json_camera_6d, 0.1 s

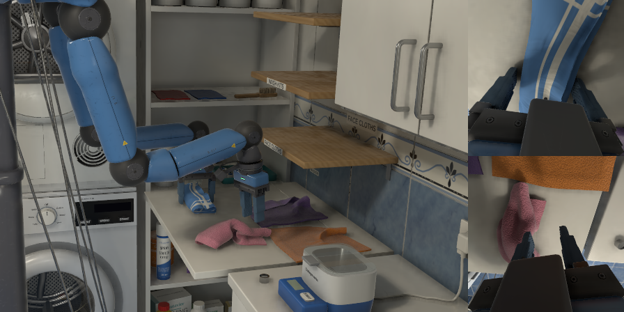R 52 157 1718, 7 95 29, 58 20 -79, 44. L -124 140 2094, -4 97 25, 95 -4 30, 91. Base. Camera 677, 3 -97 -25
{"right": {"position": [0.052, 0.157, 1.718], "rotation": [0.813, -0.220, 0.539, 0.579, 0.201, -0.790], "gripper": 0.044}, "left": {"position": [-0.124, 0.140, 2.094], "rotation": [-0.305, -0.250, 0.919, 0.952, -0.044, 0.304], "gripper": 0.091}, "base": [0.000, 0.000, 0.000]}

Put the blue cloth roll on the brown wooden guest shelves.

{"right": {"position": [0.052, 0.157, 1.718], "rotation": [0.813, -0.220, 0.539, 0.579, 0.201, -0.790], "gripper": 0.044}, "left": {"position": [-0.126, 0.140, 2.093], "rotation": [-0.305, -0.250, 0.919, 0.952, -0.044, 0.304], "gripper": 0.088}, "base": [0.000, 0.000, 0.000]}
